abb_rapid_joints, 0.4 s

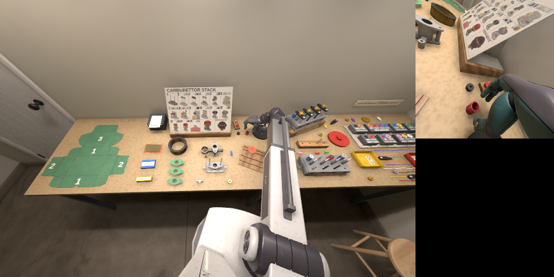R joints -1 81 171 37 -71 -79, 712 127 907, -1 1 -100, 32 95 0, 41, tips 15 19 122, 24 76 123, 7 76 123, -8 32 78, -18 32 70. Torso joints 709. Base. Camera 22 196 1678, 54 19 -82, 34 -94 0
MoveAbsJ [-1.3,80.9,171.2,37.2,-71.2,-79.1], vmax, fine, tool0;
g_MoveTo 41.4;
Set_thumb [14.7,19.4,121.7];
Set_index [23.6,76.0,122.9];
Set_middle [6.7,75.7,122.9];
Set_ring [-8.4,31.6,78.4];
Set_little [-18.0,32.0,70.0];
Set_torso [708.9];
Set_base [0.0,0.0,0.0];

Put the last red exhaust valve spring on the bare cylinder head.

MoveAbsJ [-1.6,79.4,166.4,37.5,-69.8,-79.9], vmax, fine, tool0;
g_MoveTo 29.3;
Set_thumb [14.7,25.5,121.7];
Set_index [23.6,71.0,122.9];
Set_middle [6.6,68.7,122.9];
Set_ring [-8.4,31.6,78.2];
Set_little [-17.7,32.0,69.5];
Set_base [0.0,0.1,0.0];
